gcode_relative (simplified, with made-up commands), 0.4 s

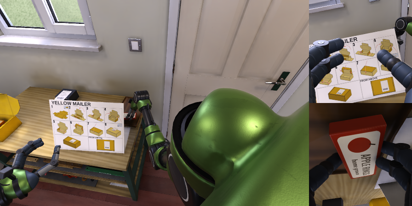R 644 -497 53, 31 35 -89, -61 79 10, 46, tips 0 -32 145, 12 33 147, -12 28 146. L 542 -47 336, 47 -88 2, -85 -46 -26, 45, tips 0 32 146, 12 -30 147, -12 -30 147. Base. Head -52 42. Camera 86 -67 782, 46 -58 -67, -79 -62 0

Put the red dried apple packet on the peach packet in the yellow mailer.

T1 G91 G1 X-1.6 Y-36.9 Z88.3 A-1.6 B-0.8 C-8.5 S31.2
T2 G91 G1 X0.0 Y0.0 Z0.0 A0.0 B0.0 C0.0 S45.3
